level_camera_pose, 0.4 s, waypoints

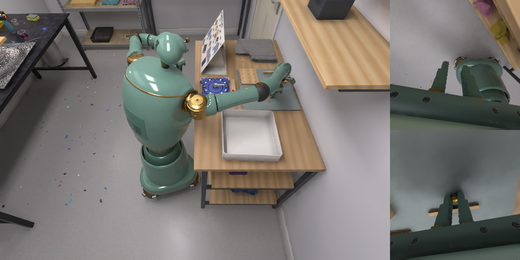R 490 973 962, 0 100 1, 3 1 -100, 12. L -131 986 1238, -1 100 -1, 57 0 -82, 25. Base. Camera 1797, -1 82 58, 100 2 0
R622743491500600501503501400012 L467746559499600499557500418025 B500500500

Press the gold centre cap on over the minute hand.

R621736491500600500505500400000
